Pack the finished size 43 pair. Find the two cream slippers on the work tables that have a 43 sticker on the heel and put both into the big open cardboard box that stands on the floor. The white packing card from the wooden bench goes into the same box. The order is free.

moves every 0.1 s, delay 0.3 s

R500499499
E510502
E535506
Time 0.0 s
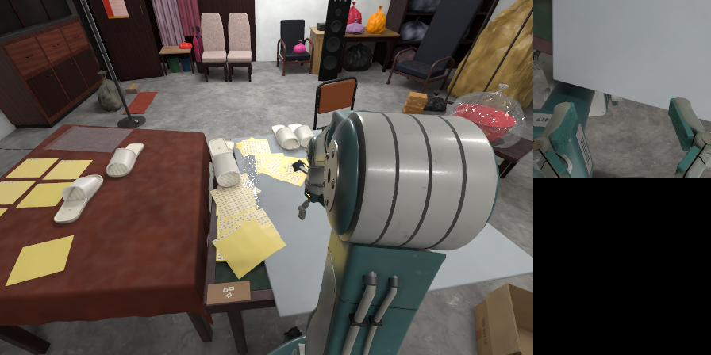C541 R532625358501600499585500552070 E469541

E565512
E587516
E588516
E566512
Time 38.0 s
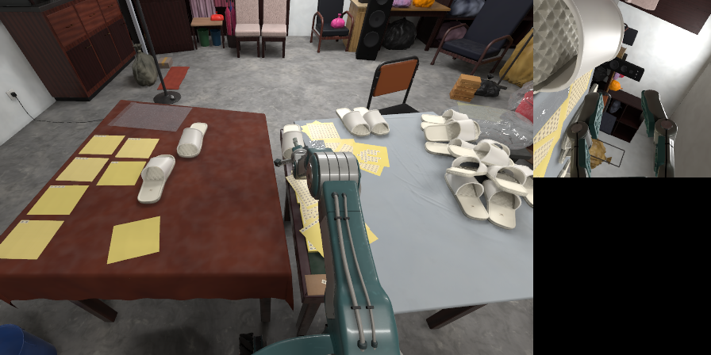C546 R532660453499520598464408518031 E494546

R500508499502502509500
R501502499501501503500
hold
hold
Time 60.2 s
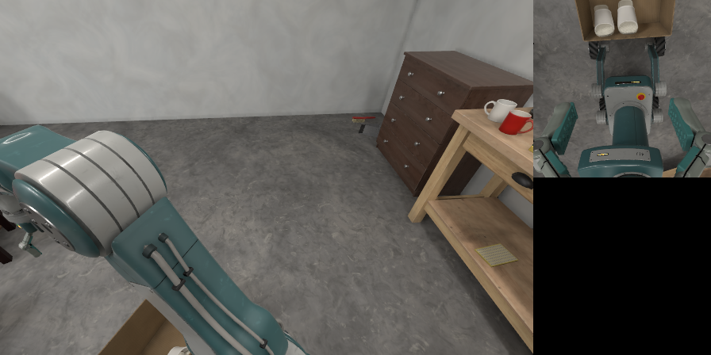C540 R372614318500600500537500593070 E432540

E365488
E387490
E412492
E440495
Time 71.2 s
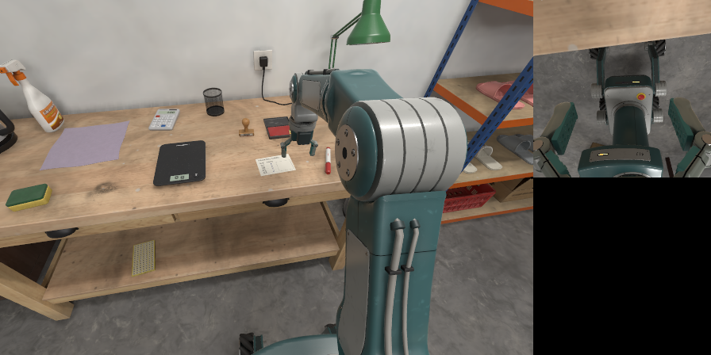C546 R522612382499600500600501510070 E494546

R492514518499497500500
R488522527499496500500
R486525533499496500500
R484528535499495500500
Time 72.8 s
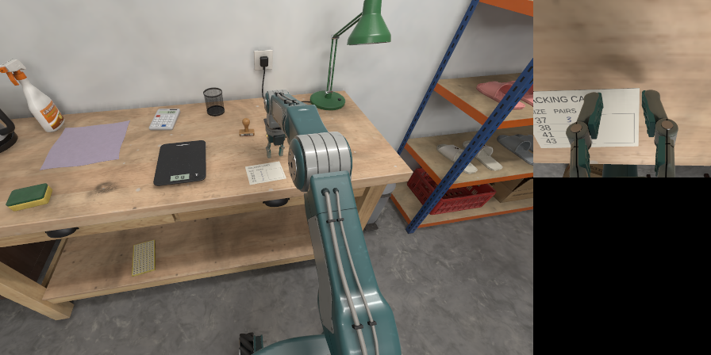C546 R508639415500600500597500524032 E494546

R493501492
R488502488
R485503486
R484503486
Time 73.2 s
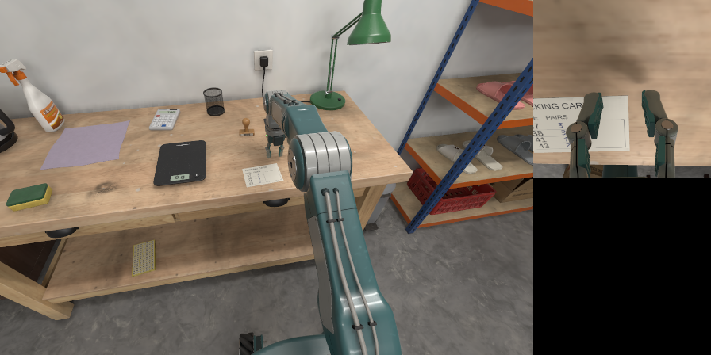C546 R507639414500600500597500524032 E494546

R486504486
R490506489
R494507494
R498507497500501500500
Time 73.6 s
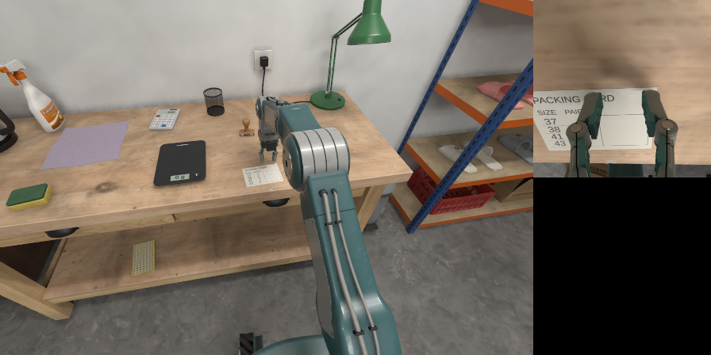C546 R501641409500600500597500524032 E494546

R500505498
R501502499
hold
hold
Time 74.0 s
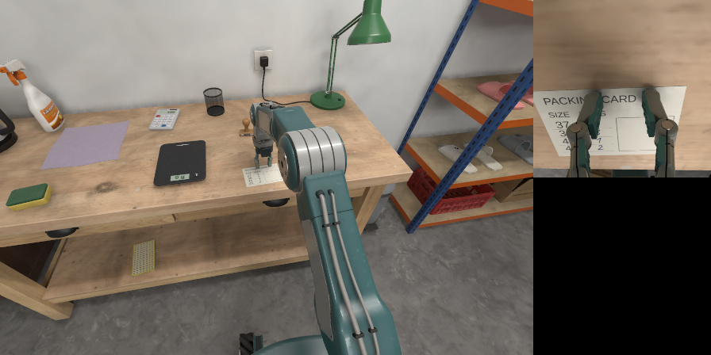C546 R497644407500600500597500524032 E494546

R501503499
R502505497
R503505492
R504505487
R504506484
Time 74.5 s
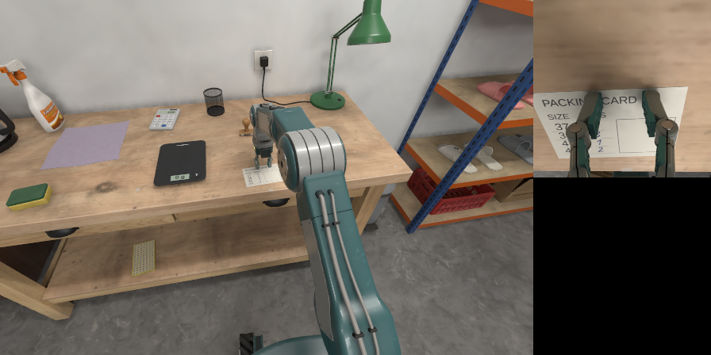C546 R497644407500600501597500524032 E494546

R504506484
R504505484
R504505483499500500497
R503506483499500500496
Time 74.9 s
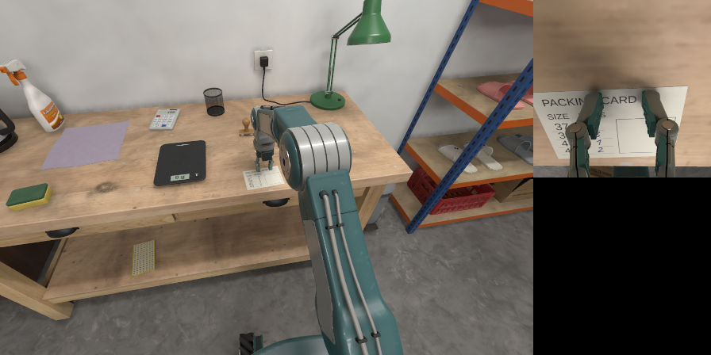C546 R498644403500600501597500524032 E494546

R503506484499500500509
R504506483
R504506483
R504506483
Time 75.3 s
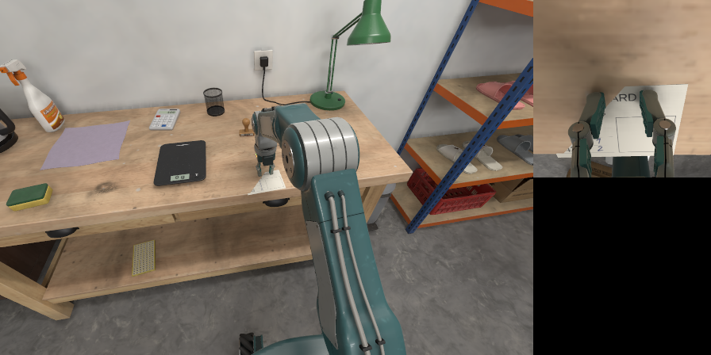C546 R499644397500600502597499524029 E494546

R504506484
R504506486
R503506488
R502505491
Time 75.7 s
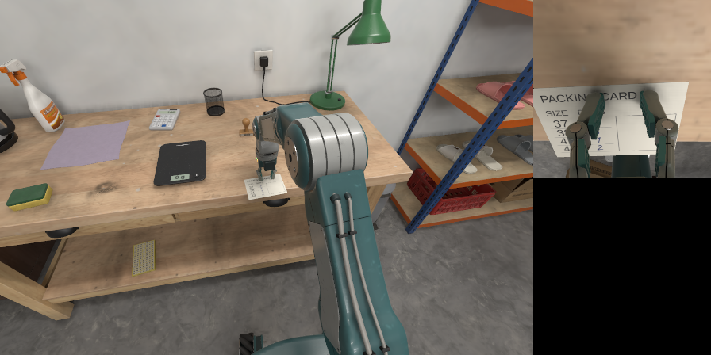C546 R500644392500600502597499524031 E494546

hold
hold
hold
R502497496499500500510
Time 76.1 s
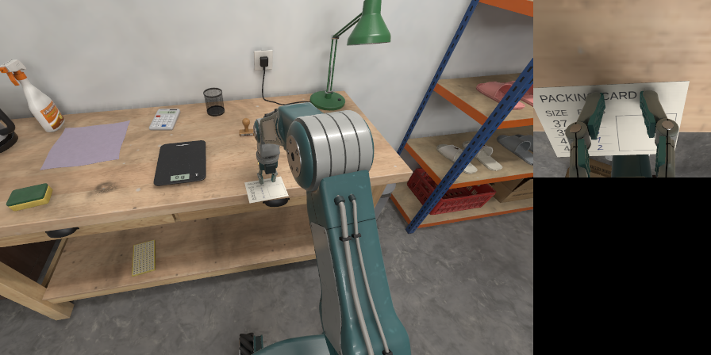C546 R500644389500600501597499524031 E494546

R502489493500498500500
R502486487508491502500
R502487481517483503500
R503492477521479503500
R504496476522479501500
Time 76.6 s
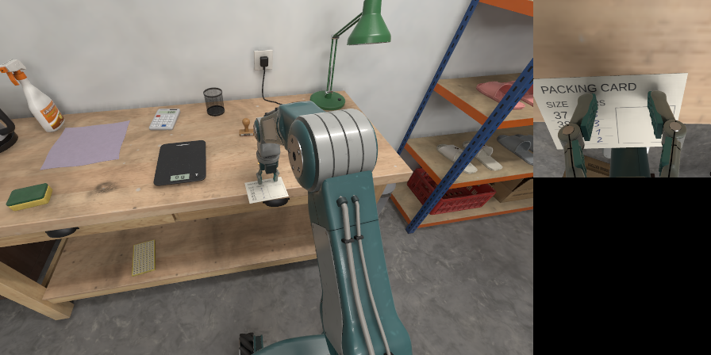C546 R501642387500600503596499526042 E494546

R504498476523479499500
R503497476523480498500
R503497476524480496500
R503498477524481495500
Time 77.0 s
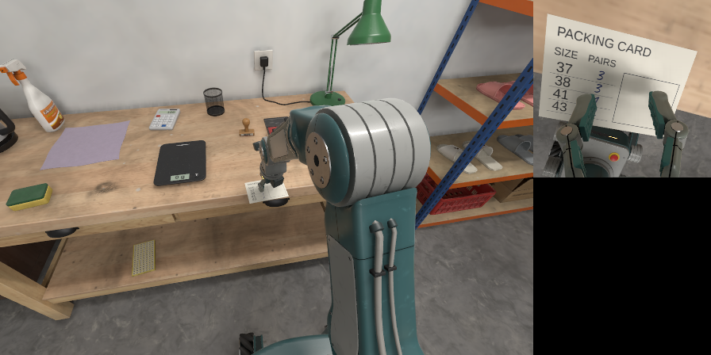C546 R501640379493596528586492550042 E494546

R502498479524482493500
R503499482524484492500
R503501488525486490500
R502504494526487489500
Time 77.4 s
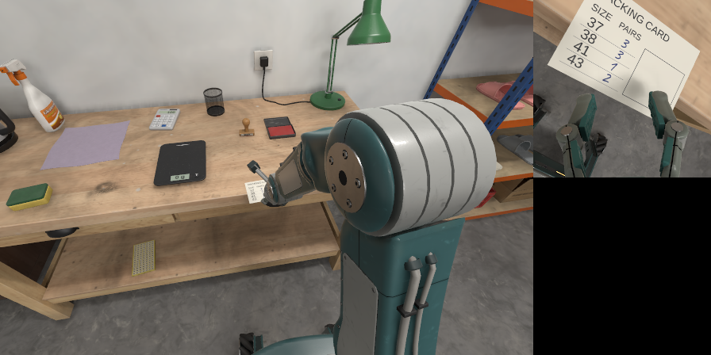C546 R502640368483579558564464568042 E494546

R501505499526488488500
R501505501526490487500
R501506501527492486500
R501506501527493485500
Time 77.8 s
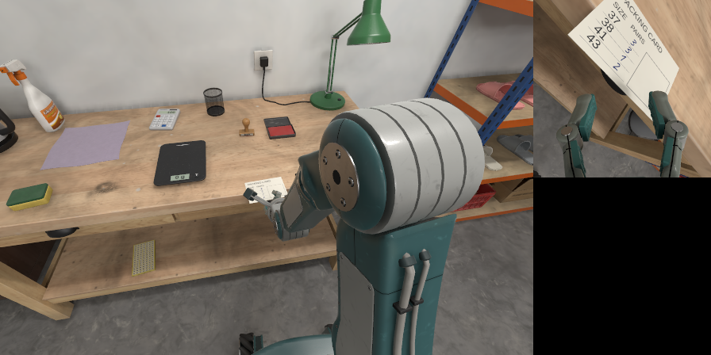C546 R502642364479556580542431559042 E494546

R501505501527495485500
R501505501527497485500
R500505501524498487500
R500503500519499490500
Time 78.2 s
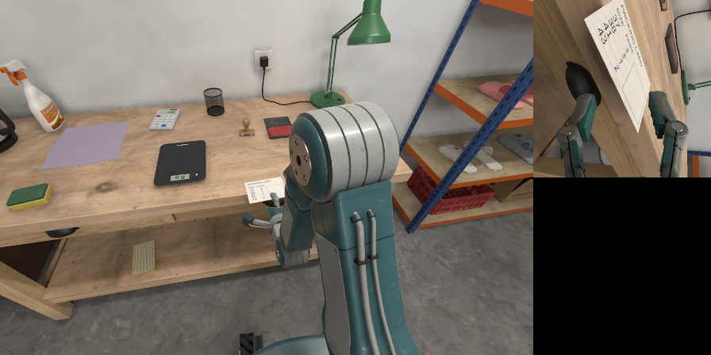C546 R502645364477527593518407532042 E494546

R500501500511500494500
R501500500505500498500
hold
hold
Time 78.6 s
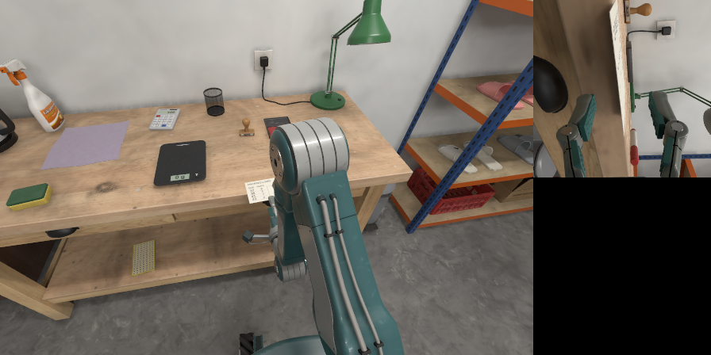C546 R502647364477503597501400504042 E494546

R500498503
R499498507
R499498511
R498498512499500501500
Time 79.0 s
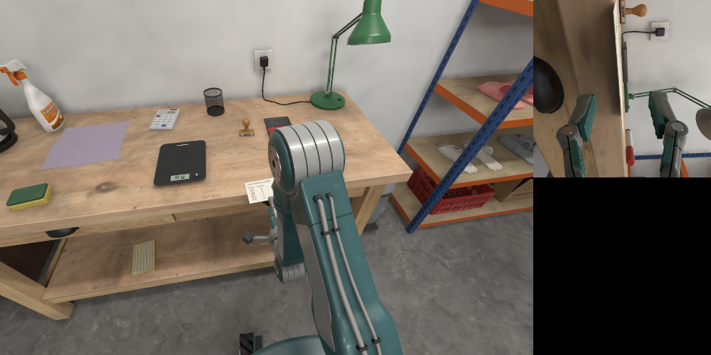C546 R502647364477500597499400499042 E494546

R498498513
R498499512
R499499510
R499498508
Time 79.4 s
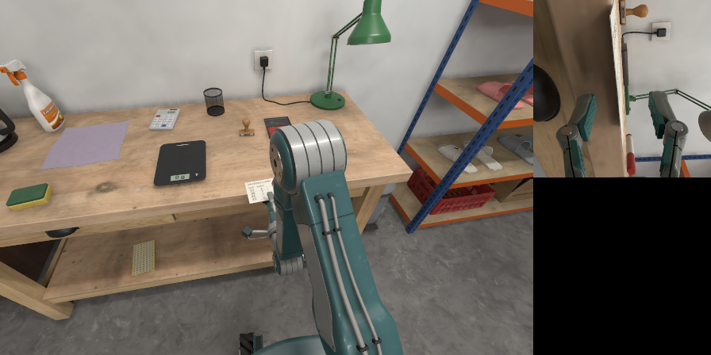C546 R501647369477500597500400500042 E494546

hold
hold
hold
hold
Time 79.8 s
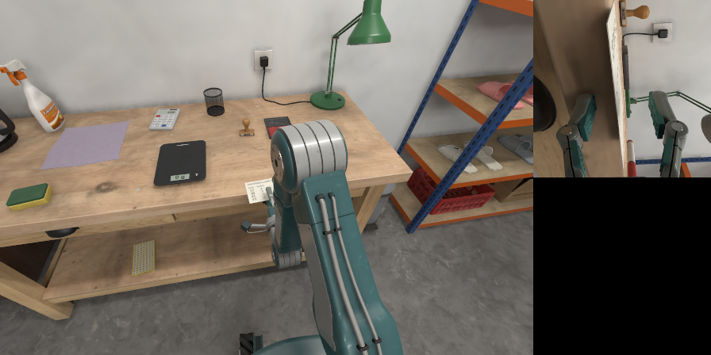C546 R500647374477500597500400500042 E494546

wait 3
R502499499500501500460
R502499499500501500460
R501498499500500501460
R501498499500500501466
R501498499500500500500
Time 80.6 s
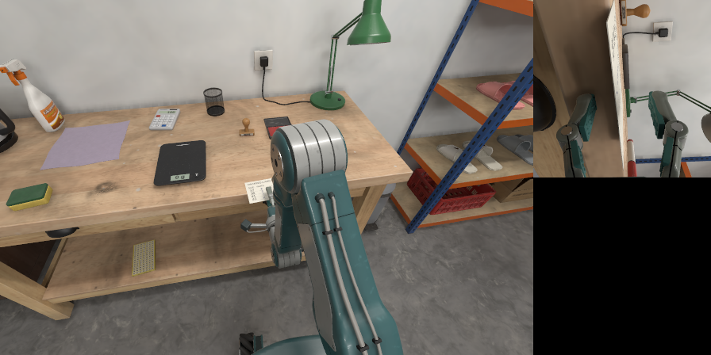C546 R501647374478500598500400500040 E494546

hold
hold
hold
hold
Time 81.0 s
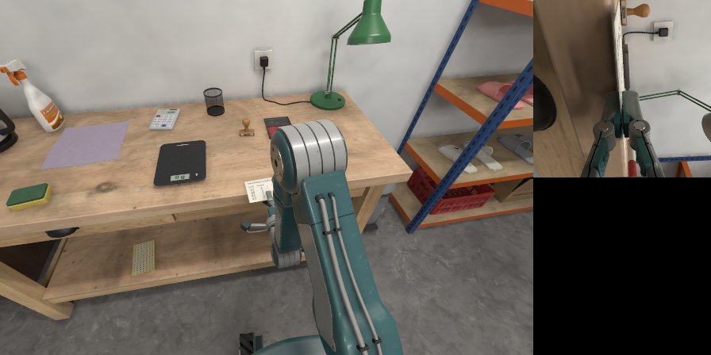C546 R501647374478500598501400500000 E494546

hold
R501478497
R502458495
R502449495
R502453495
